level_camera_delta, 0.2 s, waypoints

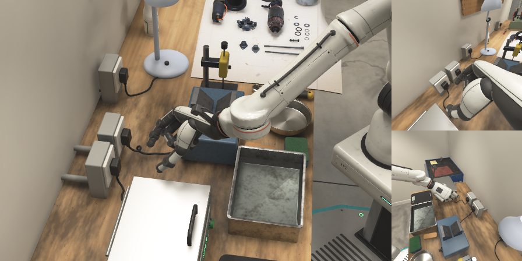R -97 1061 1016, -65 73 -24, -27 8 96, 46, tips 21 21 176, 26 113 178, 2 62 105, -14 57 94, -30 56 84. Camera 1245, 0 69 72, 100 0 0

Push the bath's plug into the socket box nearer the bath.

done
